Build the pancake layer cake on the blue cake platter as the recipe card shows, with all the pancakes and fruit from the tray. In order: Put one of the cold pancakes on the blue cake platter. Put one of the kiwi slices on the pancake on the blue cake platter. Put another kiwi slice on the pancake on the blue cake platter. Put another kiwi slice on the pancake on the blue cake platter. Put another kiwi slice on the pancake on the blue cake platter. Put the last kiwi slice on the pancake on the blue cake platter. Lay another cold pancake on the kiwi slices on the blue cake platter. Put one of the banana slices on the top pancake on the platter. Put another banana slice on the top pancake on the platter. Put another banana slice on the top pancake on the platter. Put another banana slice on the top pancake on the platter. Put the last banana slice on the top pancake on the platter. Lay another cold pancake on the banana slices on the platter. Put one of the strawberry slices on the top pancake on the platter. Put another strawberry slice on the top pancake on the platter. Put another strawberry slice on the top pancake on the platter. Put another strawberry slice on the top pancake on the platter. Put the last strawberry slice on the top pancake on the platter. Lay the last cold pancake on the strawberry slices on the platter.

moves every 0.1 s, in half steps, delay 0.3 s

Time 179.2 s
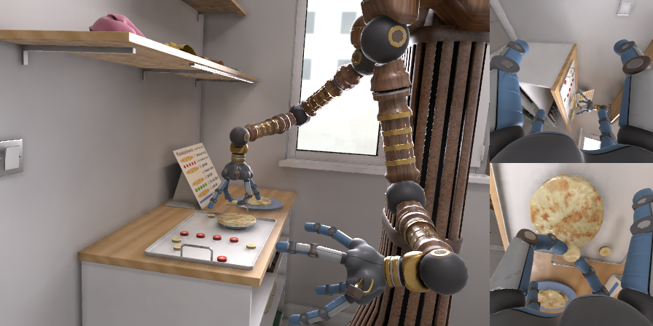C509 R498610658499600500431500572028t500476662i634500667m500524662r365500666e568517729 L539595461416525549449432447195t500610679i610500679m500390679r390500679e620566528

R535498608e566470542
R533498607e565470539
R532500608e563470536
R533500607e561470530
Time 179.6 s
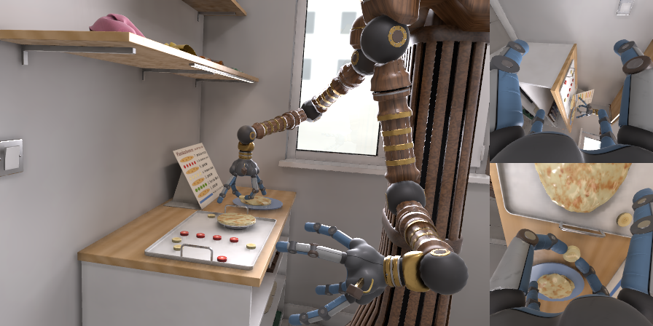C509 R505610682500600500431500572028t500476662i634500667m500524662r365500666e583511741 L539595461416525549449432447195t500610679i610500679m500390679r390500679e620566528

R533498607e560468528
R534498605e558472524
R533498607501498498500e555474520
R533498607e548474516
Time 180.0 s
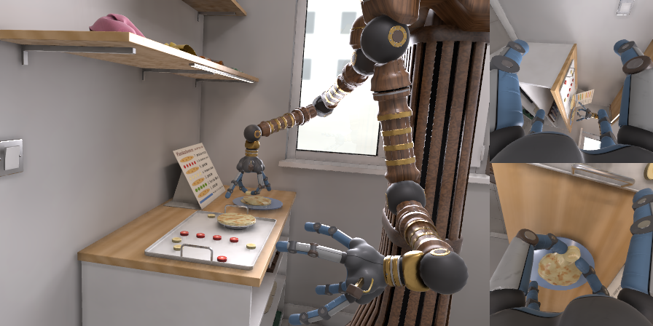C509 R512610706500600500431500572028t500476662i634500667m500524662r365500666e598504749 L539595461416525549449432447195t500610679i610500679m500390679r390500679e620566528

R533502604e546476512
R532512597e539486508
R525528574502500501500e524498502
R515538546
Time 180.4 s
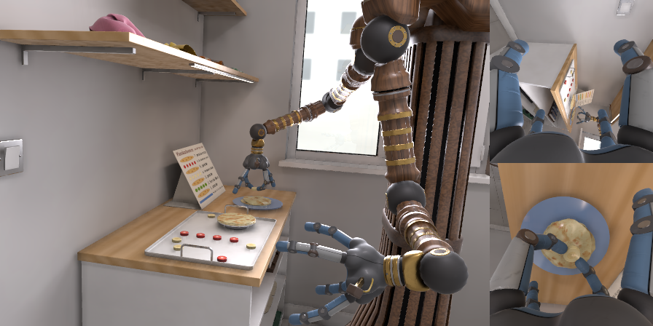C509 R519610729500600500430500571028t500476662i634500667m500524662r365500666e610498753 L539595461416525549449432447195t500610679i610500679m500390679r390500679e620566528

R506534517
R502524504
R501516498
R502512497
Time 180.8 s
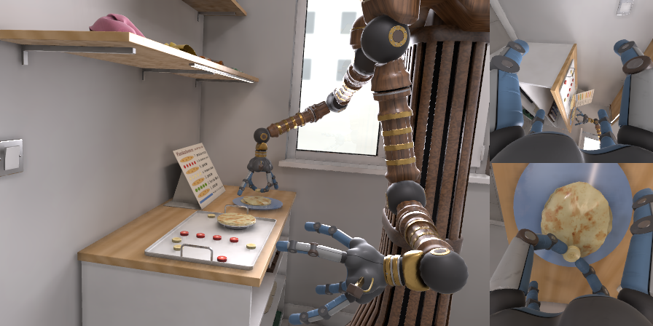C509 R524617744500600500430500571028t500476662i634500667m500524662r365500666e616498754 L540595461416525549449432447195t500610679i610500679m500390679r390500679e620566528

R502510497
R502508497
R501504498t500500499i503500498m500500499r498500498
R501500498t500497500i508500494m500503500r492500494
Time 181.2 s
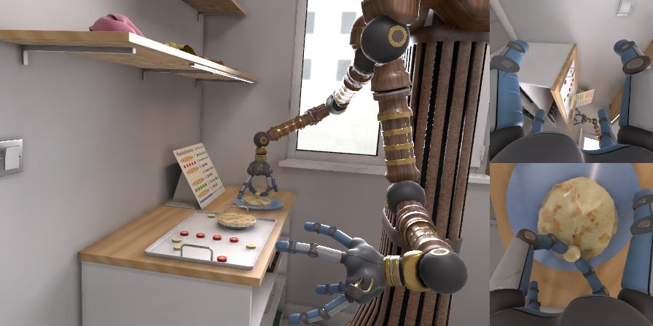C509 R524621744500600500430500571028t500476662i634500667m500524662r365500666e615501752 L539595461416525549449432447195t500610679i610500679m500390679r390500679e620566528

Rt500495501i511500491m500504501r490500492
Ri509500492m500504501
Rr495500496
Rt500499500m500501500
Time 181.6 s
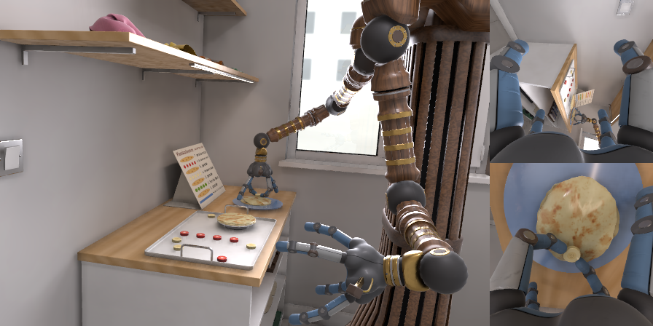C509 R524622744500600500430500571032t500474662i639500664m500526662r361500663e615502752 L539595461416525549449432447195t500610679i610500679m500390679r390500679e620566528

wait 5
R500498496
R501498494
hold
hold
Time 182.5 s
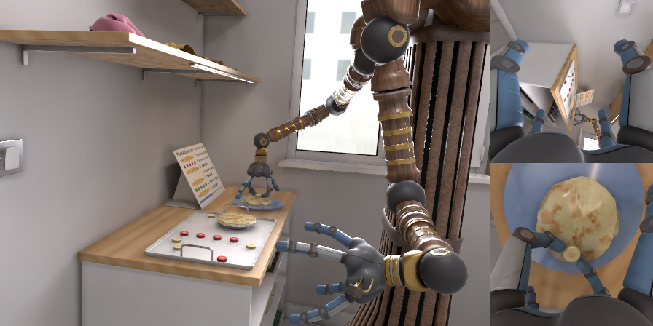C509 R524622744500600500430500571038t500471663i646500657m500529663r354500657e615502752 L539595461416525549449432447195t500610679i610500679m500390679r390500679e620566528

hold
R501486498500502500500t500498500m500502500
R500472496500506500500
R500454484500508500500t500499500e507480508
R498444467500510500500e506476510
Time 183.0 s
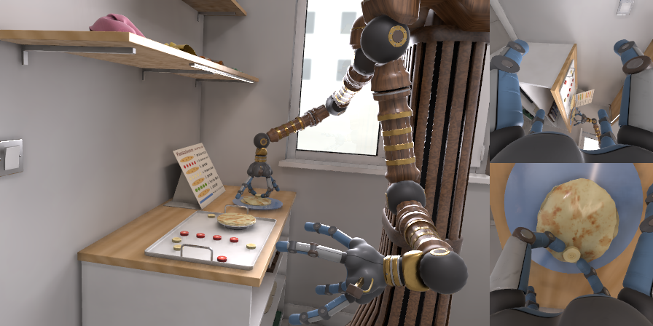C509 R524622743500600500430500571038t500471663i646500657m500529663r354500657e615502752 L539595461416525549449432447195t500610679i610500679m500390679r390500679e620566528

R498452435500512500500e500488504
R496470403500512500500e490508497
R495486389500510500500e480522491
R494496386498510499500e471530486
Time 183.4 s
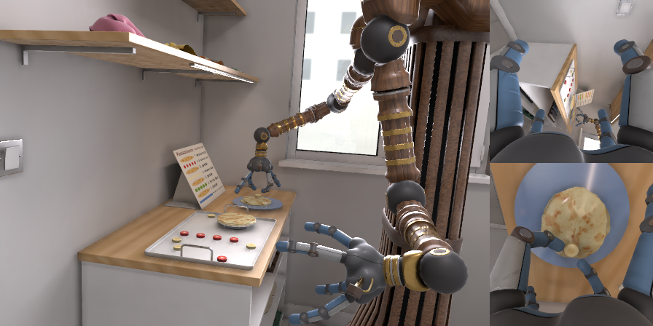C509 R524613740500600500434500575041t500469663i646500657m500531663r354500657e617498754 L539595461416525549449432447195t500610679i610500679m500390679r390500679e620566528

R493500383498512499500e467536481
R494500386500512500500e462538478
R494498386500510500500e461542475
R494498386500510500500e460544473
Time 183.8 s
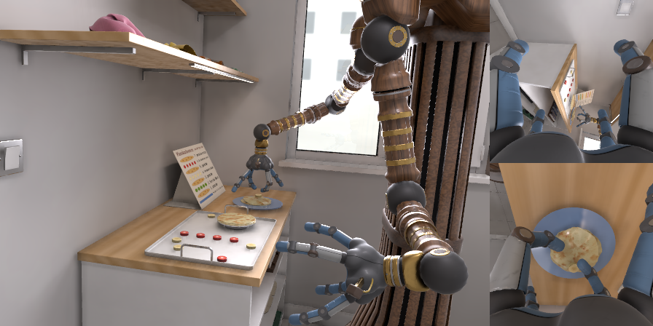C509 R522610718500600500441500581041t500470663i646500657m500531663r354500657e613502752 L539595461416525549449432447195t500610679i610500679m500390679r390500679e620566528

R494498386499512502500e456544468
R495498384500512500500e454546464
R496500387500510500500e450548458
R496500387500510500500e451550453
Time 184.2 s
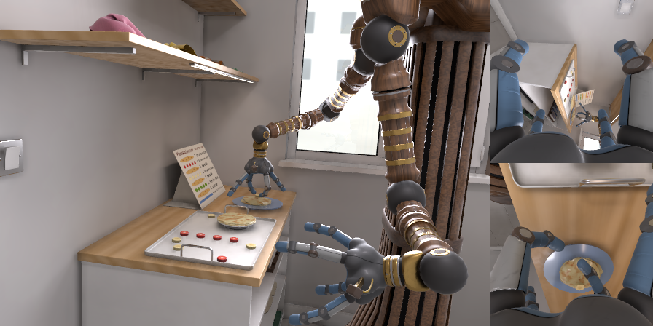C509 R521610693500600501448500586041t500470663i646500657m500531663r354500657e605511747 L539595461416525549449432447195t500610679i610500679m500390679r390500679e620566528

R496498387500512500500e449550448
R494498386500512500500e447548444
R494500386499510502500e447548440
R496500387499510502500e450548435
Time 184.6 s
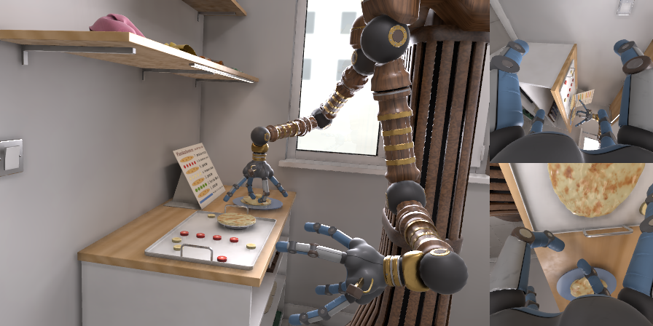C509 R519610668500600501456500590041t500470663i646500657m500531663r354500657e594521738 L539595461416525549449432447195t500610679i610500679m500390679r390500679e620566528

R496498387500512500500e451546428
R495498389500512500500e452544422
R496500387499510502500e454540419
R496500387499510502500e455538417
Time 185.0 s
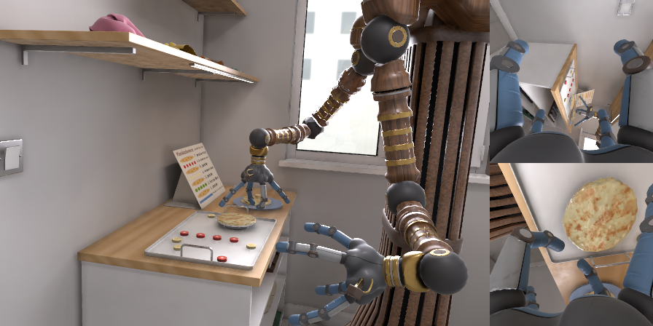C509 R517610643500600500464500593041t500470663i646500657m500531663r354500657e582532724 L539595461416525549449432447195t500610679i610500679m500390679r390500679e620566528

R495500389499512502500e457534413
R495500389499512502500e459530410
R496498390499510502500e460524408
R495504391499510502500e464518410
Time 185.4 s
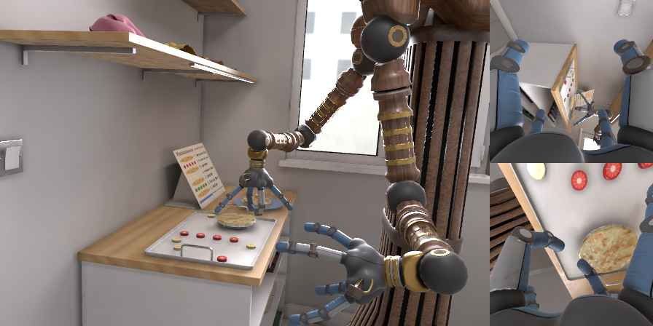C509 R516610619501600501473500596041t500470663i646500657m500531663r354500657e571541706 L539595461416525549449432447195t500610679i610500679m500390679r390500679e620566528

R495522405499510502500e473516418
R496540422498510503500e486516432
R498548455498512503500e500514459
R500546484498512503500
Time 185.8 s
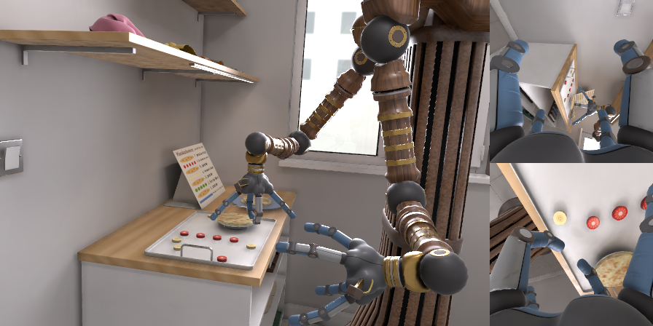C509 R514610594501600501481499598041t500470663i646500657m500531663r354500657e562546685 L539595461416525549449433447195t500610679i610500679m500390679r390500679e620566528

R500532500496510502500
R499514502496506502500
R501502503499504502500
R502500501
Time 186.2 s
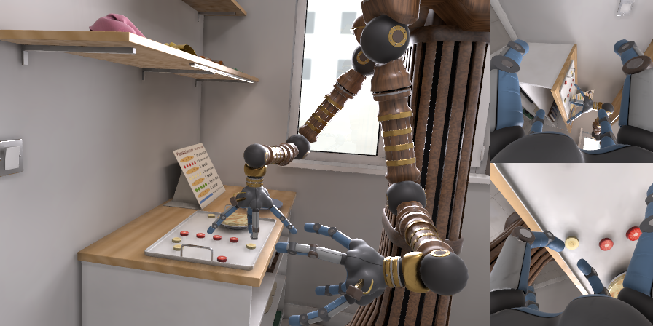C509 R513620583501600501490499600041t500470663i646500657m500531663r354500657e561549674 L539595461416525549449433447195t500610679i610500679m500390679r390500679e620566528

hold
hold
hold
hold
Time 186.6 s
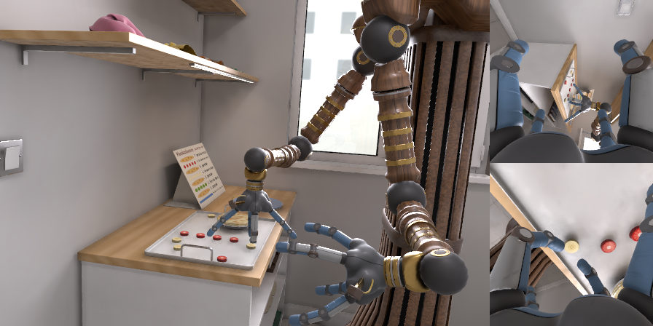C509 R513622583500600500494500600041t500470663i646500657m500531663r354500657e563551674 L539595461416525549449433447195t500610679i610500679m500390679r390500679e620566528

R502498504
R501498505
hold
hold
hold
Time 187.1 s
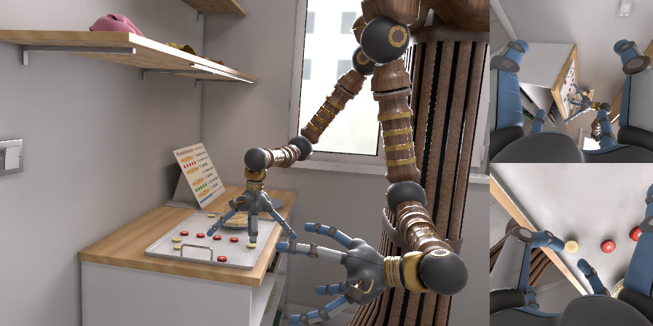C509 R513622583500600500494500600041t500470663i646500657m500531663r354500657e563551674 L539595461416525549449433447195t500610679i610500679m500390679r390500679e620566528

R502514501
R503528499
R503530499e500502496
R502524501
R502518501
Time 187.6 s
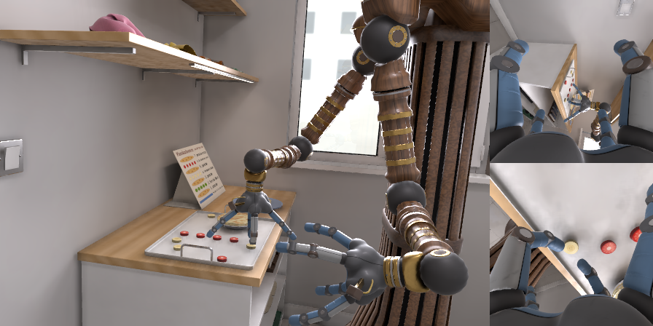C509 R513624583500600500494500600041t500470663i646500657m500531663r354500657e563551674 L539595461416525549449433447195t500610679i610500679m500390679r390500679e620566528

R503512499
hold
R503502502
Rt500503500m500497500
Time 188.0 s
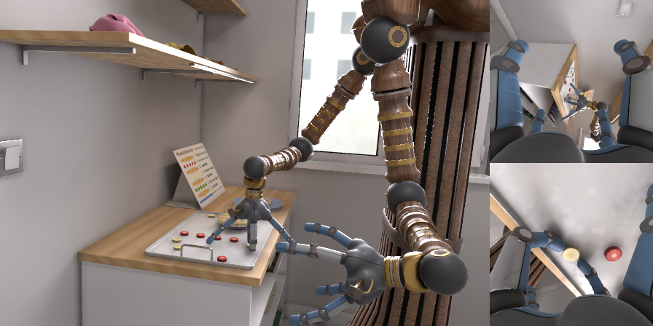C509 R513629583500600500494500600041t500470663i646500657m500531663r354500657e564551674 L539595461416525549449433447195t500610679i610500679m500390679r390500679e620566528

Rt500505500m500495500
hold
Rt500504500m500495500
Rt500504500m500495500
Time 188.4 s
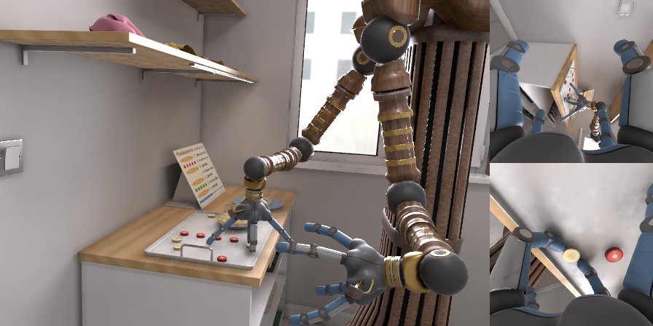C509 R513630583500600500494500600039t500471663i646500657m500530663r354500657e564552673 L539595461416525549449433447195t500610679i610500679m500390679r390500679e620566528

Rt500501499i499500501m500498499r502500501
R502502501t500501499i497500503m500497499r506500505
Rt500501499i496500503r507500506
Ri495500504
Ri495500504r506500505
